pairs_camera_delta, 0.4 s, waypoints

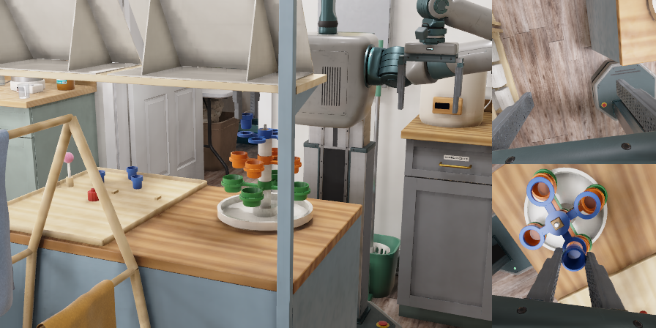R 1 -134 1812, 0 96 27, -88 13 -46, 35. L 475 -150 1784, 0 97 26, -91 -10 40, 128. Base. Camera 618, 0 -97 -26

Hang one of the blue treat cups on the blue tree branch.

R: position x=-1 y=+26 z=+7 rotation rx=-0.6 ry=-0.1 rz=+0.3 grip=-35 | L: position x=+0 y=+0 z=+0 rotation rx=+0.0 ry=+0.0 rz=-0.1 | base forward=+0 left=+0 turn_left=+0.0
